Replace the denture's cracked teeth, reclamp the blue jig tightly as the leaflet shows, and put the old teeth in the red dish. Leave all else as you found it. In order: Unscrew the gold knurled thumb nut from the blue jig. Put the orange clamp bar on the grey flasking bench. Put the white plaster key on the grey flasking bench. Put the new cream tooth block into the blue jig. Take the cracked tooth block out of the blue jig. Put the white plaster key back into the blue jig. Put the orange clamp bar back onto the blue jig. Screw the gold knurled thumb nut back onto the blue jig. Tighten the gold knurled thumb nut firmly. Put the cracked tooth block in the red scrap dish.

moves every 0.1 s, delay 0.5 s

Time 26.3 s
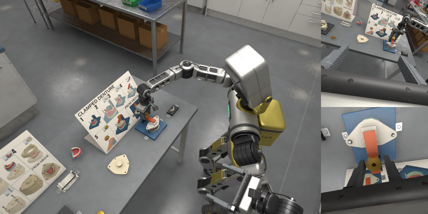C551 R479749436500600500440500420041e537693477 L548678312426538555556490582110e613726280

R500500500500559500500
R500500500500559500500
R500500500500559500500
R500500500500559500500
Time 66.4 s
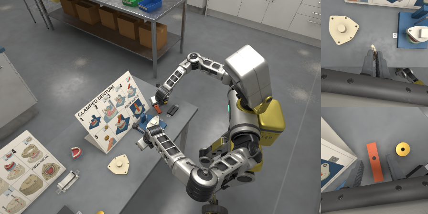C551 R493765472482591538590500543050e552698502 L478733379470591530570500571008e533666304

hold
hold
R500500500500500500460
R500500500500500500460
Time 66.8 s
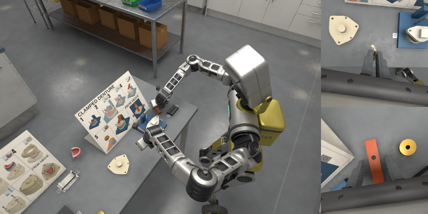C551 R493772471481591538590500544044e551702501 L478733379470591530570500571008e533666304

R500500500500500500474
hold
hold
hold
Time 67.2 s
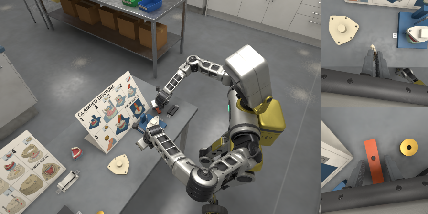C551 R493773472481591538590500544044e551702501 L478733379470591530570500571008e533666304

R500489498500499500500
R499477494500498500500
R498467484500493500500
R496463472500487500500
R494463465500485500500
R492467461500484499500e487480482
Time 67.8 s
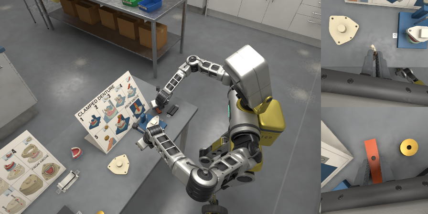C551 R493773472481591538590500544023e551702501 L478733379470591530570500571008e533666304

R488469460500483499500
R484470461500484500500
R481473461500484501500
R479480463500485501500
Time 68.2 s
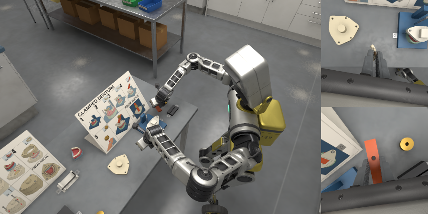C551 R492760465477591535585501553023e550697500 L478733379470591530570500571008e533666304

R483495473500490500500
R490509485500496500500
R496510494
hold
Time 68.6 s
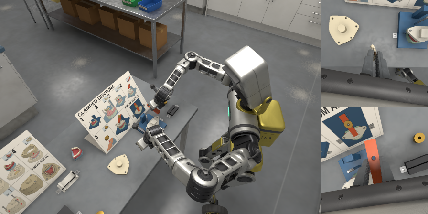C551 R487746447470591529569500572023e544689491 L478733379470591530570500571008e534667304

hold
hold
R500504500
R500508500499500499500
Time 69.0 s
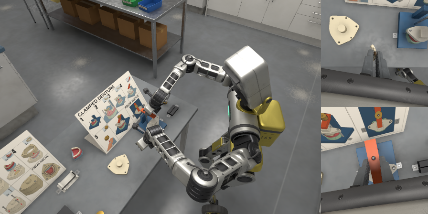C551 R481743435466591524557500582023e540688482 L478733379470591530570500571008e534667304

R500509500
R500509500
R500512500
R500513500
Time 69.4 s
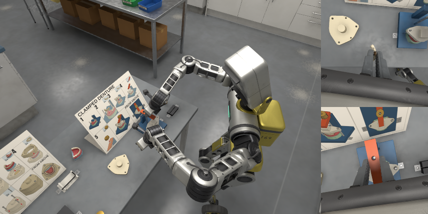C551 R480744435465591524557500582023e539689482 L478733379470591530570500571008e534667304

R500512500
R500510500
R500506500
hold
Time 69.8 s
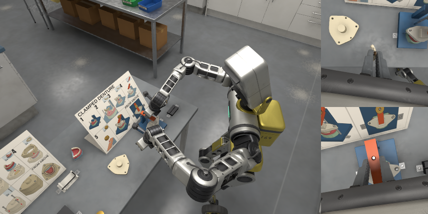C551 R480748435466591523557500582023e539691482 L478733379470591530570500571008e534667304

hold
R500502500500500499519
hold
hold
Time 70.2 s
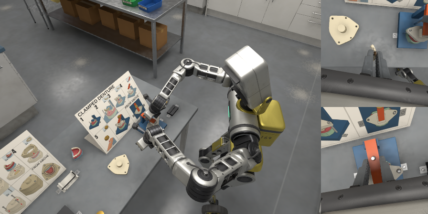C551 R480753435466591523557500582023e539693481 L478733379470591530570500571008e534667304

hold
hold
hold
R500494500
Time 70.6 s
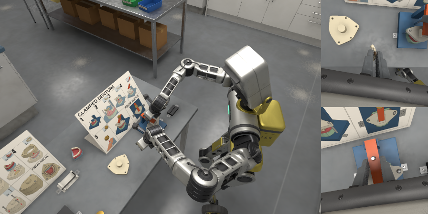C551 R480753435466591524557500582040e539693481 L478733379470591530570500571008e534667304

R500485500
R503480505499496499512
R509481515499489498500
R514490525498477496500
R518502530497463493500
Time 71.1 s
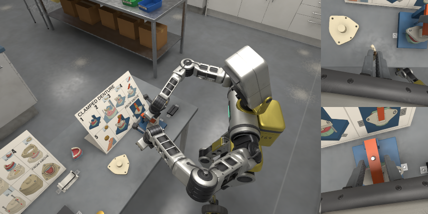C551 R480753435466591524557500582042e539694481 L478733379470591530570500571008e534667304

R521511532498455490500
R521513533500453489500
R521514533501452490500e527505528
R522515535503452490500
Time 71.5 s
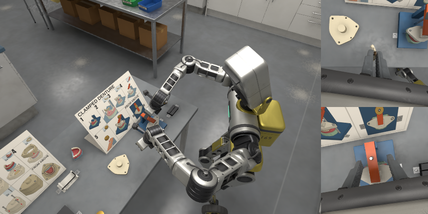C551 R482746438466592520550500586054e541690486 L478734379470591530570500571008e534667304

R522514536505452491500
R523515537506452492500
R522514538508452493500
R521515539509454495500
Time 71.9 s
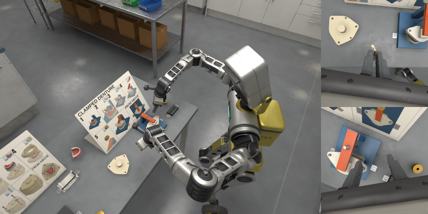C551 R490749452473596498490499600054e554693505 L478733379470591530570500571008e534667304

R517517533507464496500
R512519522504479498500
R506514512502492499500
R502506504501498500500
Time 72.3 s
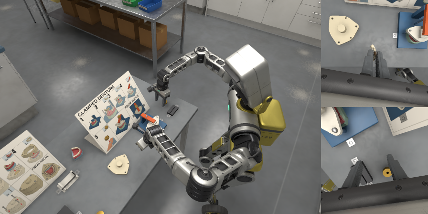C551 R500755468491599491426500568054e564695514 L478734379470591530570500571008e533666304

hold
R500500500
hold
R500506500500500500494
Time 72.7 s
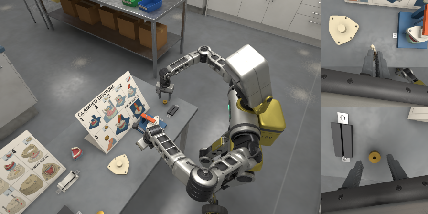C551 R507762482500600499402500522054e569697518 L478733379470591530570500571008e533666304

R500516499
R499520499
R499517500
R500511500
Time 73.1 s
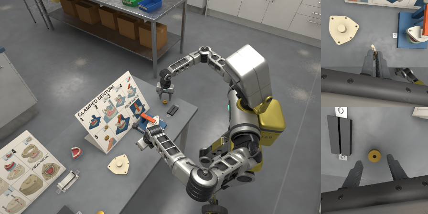C551 R508764483500600500402500520054e570697518 L478733379470591530570500571008e533666304

R500507500
hold
hold
R500500500500500500460
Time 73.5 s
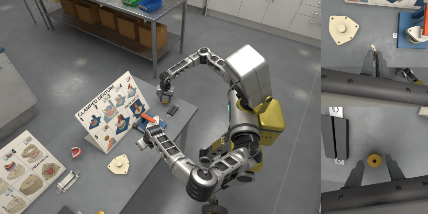C551 R508770483500600500402500520048e569700517 L478733379470591530570500571008e533666304

R500500500500500500460
R500500500500500500460
R500500500500500500490
R500500499500500500490
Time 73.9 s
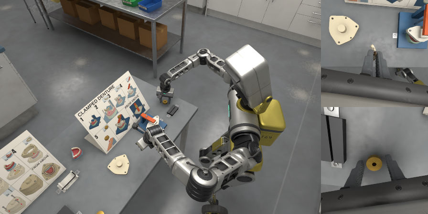C551 R508773483500600500402500520048e569701517 L478733379470591530570500571008e533666304

R500500499500500500490
R500500500
hold
hold
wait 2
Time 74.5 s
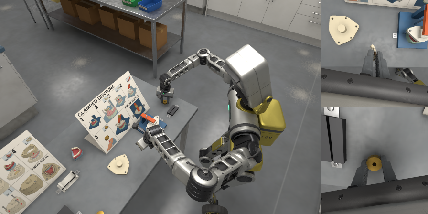C551 R508773482500600500402500520029e569701517 L478733379470591530570500571008e533666304

R499488498500498500500e497492499
R496475494500493500500
R489468482500478500500
R482468471500462500500
R477472465501453500500
R476477463500450500500
R476480462500449500500
R475480462500448500500
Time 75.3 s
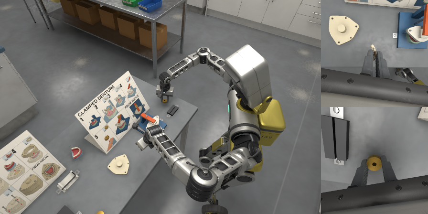C551 R507768481500600500401500515029e568698517 L478734379470591530570500571008e533666304

R476480461500448500500
R476480461500449501500
R475481462500451501500
R475483463500455500500
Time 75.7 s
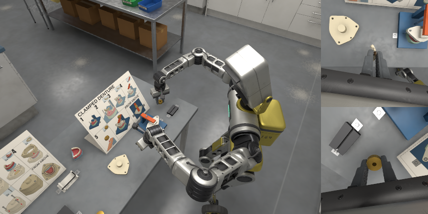C551 R498756467500600500413500451029e557694508 L478733379470591530570500571008e533666304

R481493470500470500500
R488503480500486501500
R494505491500495501500
hold
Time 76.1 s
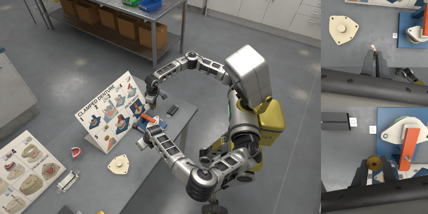C551 R487747450500600500473500404029e545691493 L478733379470591530570500571008e533666304

hold
hold
R500504500
R500507499
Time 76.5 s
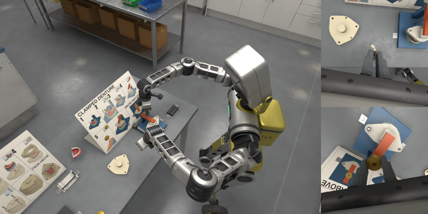C551 R479743437500600500520500402029e538690478 L478734379470591530570500571008e533666304

R499509499
R499508500
R500508501
R501507500
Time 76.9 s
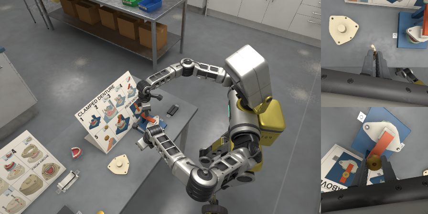C551 R479744436500600500521500402029e538691478 L478733379470591530570500571008e533666304

R500505500
R500501500
hold
hold
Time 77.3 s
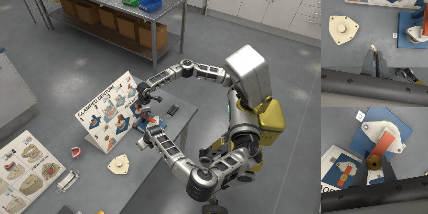C551 R478748436500600500521500402029e538692477 L478734379470591530570500571008e533666304

R500501500500525500500
R500501500500550500500e500495499
R500501500500558500500
R500501500500559500500
R500501500500559500500
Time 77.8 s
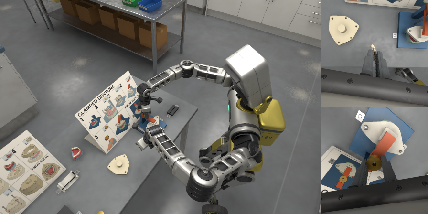C551 R479749436500600500521500402029e538693478 L478733379470591530570500571008e533666304

R500501500500559500500
R500501500500559500500
R500501500500559500500
R500501500500559500500
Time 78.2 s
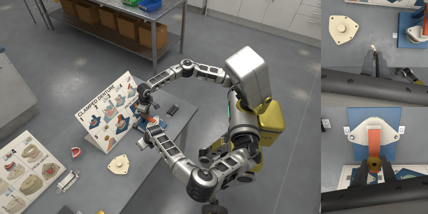C551 R479749436500600500452500412029e538692477 L478733379470591530570500571008e534667304

R500501500500559500500
R500501500500559500500
R500501500500559500500
R500500500500559500500
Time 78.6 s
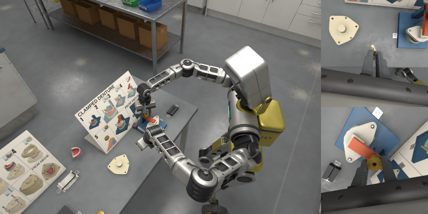C551 R479749436500600500402500483029e538691477 L478733379470591530570500571008e534667304

R500500500500560500500
R500500500500560500500
R500499500500559500500
R500499500500559500500
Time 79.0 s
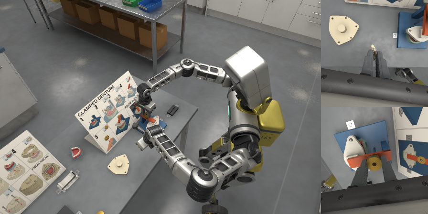C551 R479749436500600500425500566029e538691477 L478733379470591530570500571008e534667304

R500499500500559500500
R500498500500559500500
R500498500500559500500
R500497500500559500500
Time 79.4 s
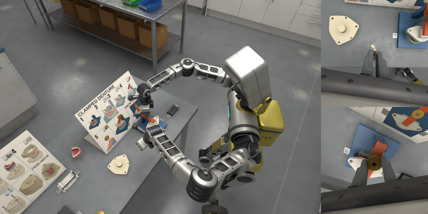C551 R479749436500600500505500600029e538690477 L478734379470591530570500571008e534667304

R500497500500559500500
R500497500500560500500
R500496500500556500500
R500496500500534500500
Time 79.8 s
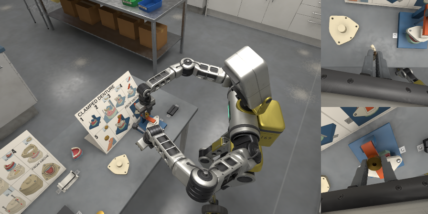C551 R479749436500600500581500558029e538690477 L478734379470591530570500571008e534667304

R500496500500512500500
hold
hold
R500497500500475500512
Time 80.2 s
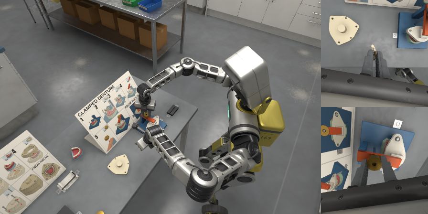C551 R479749436500600500596500473029e538689477 L478734379470591530570500571008e534667304

R500497500500450500500
R501498500500441500500
R501502500500441500500
R500502500501441500500e500501500
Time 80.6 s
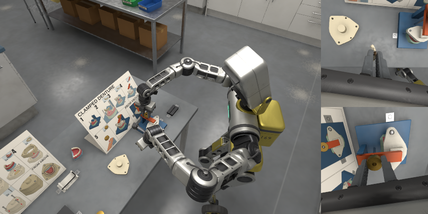C551 R479749436500600500589500454029e538688477 L478734379470591530570500571008e534667304

R501502500501441500500
R501501500500441500500
R500501500500441500500
R499500500500441500500
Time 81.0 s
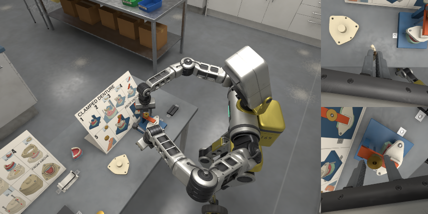C551 R479748436500600499597500523041e538689477 L478733379470591530570500571008e534667304

R500501500500441500500
R500501500500441500500
R500500500500441500500
R500500500500441500500
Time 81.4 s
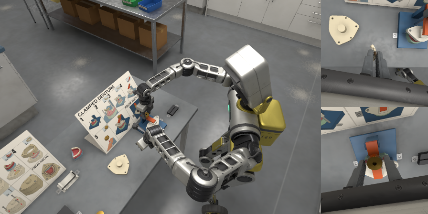C551 R479749436500600500543500590041e538690477 L478734379470591530570500571008e533666304

R500501500500441500500
R500501500500441500500
R500500500500441500500
R500500500500441500500
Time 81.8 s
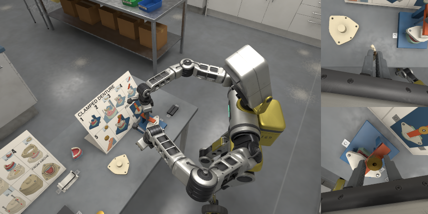C551 R479749436500600500456500590041e538691477 L478734379470591530570500571008e533666304

R500500500500441500500
R500500500500441500500
R500500500500441500500
R500501500500441500500
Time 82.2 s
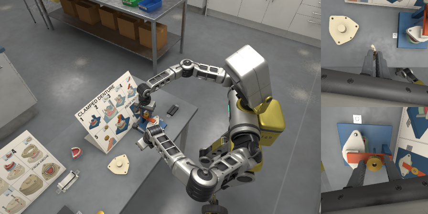C551 R479749436500600500402500522041e538692477 L478733379470591530570500571008e533666304

R500501500500441500500
R500500500500441500500
R500500500500445500460
R500500500500466500500
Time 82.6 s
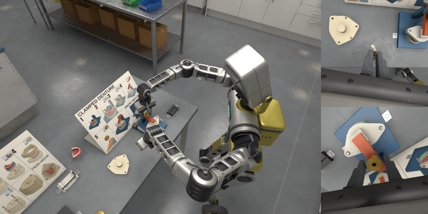C551 R479749436500600500422500437041e538692477 L478733379470591530570500571008e533666304

R500500500500488500500
hold
R500500500500504500500
R500500500500525500500
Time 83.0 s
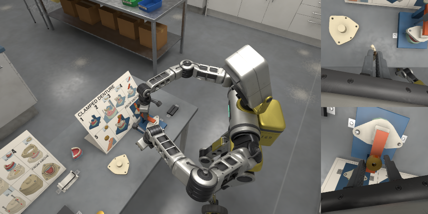C551 R479749436500600500500500400041e538693478 L478733379470591530570500571008e533666304

R500500500500547500500e499497499
R500500500500557500500
R500500500500559500500
R500500500500559500500
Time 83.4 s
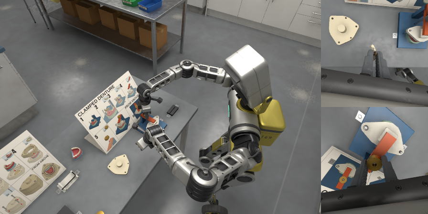C551 R479749436500600500520500402031e538693478 L478733379470591530570500571008e533666304

R500500500500559500500
R500500499500560500500
R500500499500560500500
R500500499500559500500
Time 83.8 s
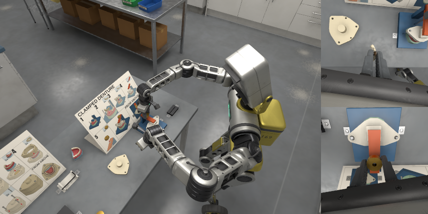C551 R479750436500600500452500412031e538693478 L478733379470591530570500571008e533666304

R500500499500559500500e500496499
R500500500500559500500
R500500500500559500500
R500500499500559500500
